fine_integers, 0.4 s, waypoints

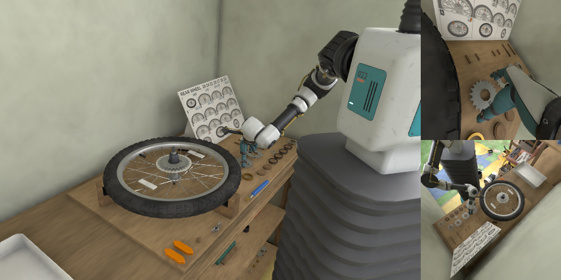R 119 -528 825, -1 -1 -100, -33 -94 2, 96, tips 15 -11 124, 24 104 125, 7 105 125, -10 40 66, -21 39 59. Base. Camera 561 524 1477, -24 -86 -45, -97 24 4
11867,-52824,82528,30805,-5294,-128,9600,1531,-1063,12354,2400,10393,12487,662,10463,12534,-967,4039,6628,-2103,3912,5942,0,0,0

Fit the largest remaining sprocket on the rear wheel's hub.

11902,-52887,80641,30794,-5285,-104,9600,1539,-1069,12358,2394,10405,12535,658,10477,12533,-970,4049,6626,-2165,3879,5943,1,0,0
